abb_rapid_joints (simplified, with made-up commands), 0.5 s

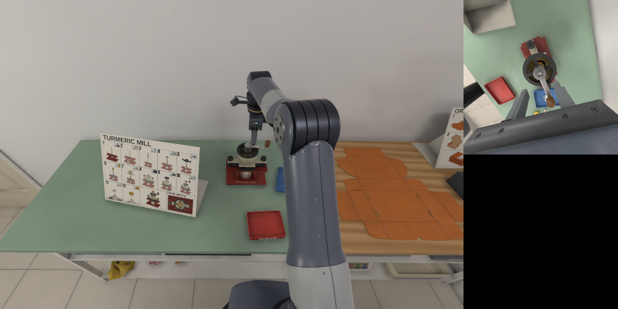R joints -13 52 46 0 82 -77, 643 140 259, 0 0 -100, 100 1 0, 51. Torso joints 573. Base. Camera 22 163 781, 70 7 -71, 11 -99 0
MoveAbsJ [-13.4,51.9,45.5,0.1,82.4,-77.4], v10, fine, tool0;
g_MoveTo 51.4;
Set_torso [573.1];
Set_base [0.0,0.0,0.0];

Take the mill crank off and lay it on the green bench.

MoveAbsJ [-14.9,54.0,44.5,0.0,81.4,-80.3], v50, fine, tool0;
g_MoveTo 53.6;
Set_base [0.0,0.1,0.0];
